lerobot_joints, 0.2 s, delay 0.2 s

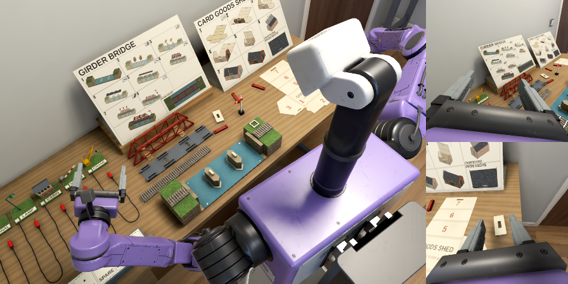R joints 127 62 -2 62 52 -50 84, 588 -608 67, 78 30 -56, 36 -93 0, 52. L joints 21 0 -125 138 22 129 -101, 428 382 283, 90 -43 -9, -43 -83 -36, 94. Torso joints 738. Base. Camera -116 315 964, 53 -25 -81, -54 -84 -9
{"right_j1.pos": 127.0, "right_j2.pos": 61.8, "right_j3.pos": -2.3, "right_j4.pos": 61.9, "right_j5.pos": 51.9, "right_j6.pos": -50.1, "right_j7.pos": 84.5, "right_grip.pos": 55, "left_j1.pos": 20.7, "left_j2.pos": 0.0, "left_j3.pos": -125.4, "left_j4.pos": 137.9, "left_j5.pos": 22.2, "left_j6.pos": 128.8, "left_j7.pos": -100.9, "left_grip.pos": 100, "t1.pos": 738.2, "forward.pos": 0.0, "left.pos": 0.0, "turn_left.pos": 0.0}

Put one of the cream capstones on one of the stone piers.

{"right_j1.pos": 109.8, "right_j2.pos": 59.1, "right_j3.pos": 9.2, "right_j4.pos": 53.9, "right_j5.pos": 57.5, "right_j6.pos": -51.0, "right_j7.pos": 82.3, "right_grip.pos": 55, "left_j1.pos": 20.6, "left_j2.pos": 0.0, "left_j3.pos": -125.3, "left_j4.pos": 138.0, "left_j5.pos": 22.2, "left_j6.pos": 128.9, "left_j7.pos": -100.9, "left_grip.pos": 100, "t1.pos": 738.2, "forward.pos": 0.0, "left.pos": 0.0, "turn_left.pos": 0.0}
